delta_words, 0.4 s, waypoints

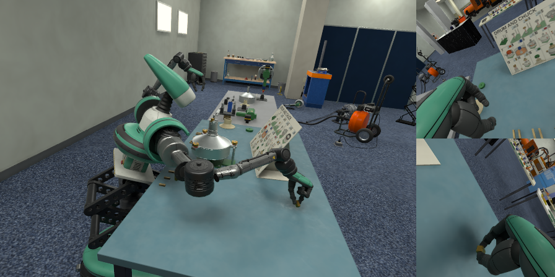R 407 565 819, 5 97 -22, 98 -1 18, 1, tips 15 35 124, 18 56 126, 7 45 62, -10 42 56, -22 42 51. L -33 286 1533, 16 98 -8, -98 14 -16, 11, tips 15 -28 125, 15 -66 125, 7 -43 74, -10 -40 66, -21 -39 60. Base. Camera 598, 3 37 93, 100 -8 0

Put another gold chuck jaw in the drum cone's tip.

R up 2 near 2 tipaway 15 tipleft 3 close 1t503516495i501485494m500499500r500500500l501499501 L right 0t500501499i500500500m500500500r500500500l500500500 B500500500
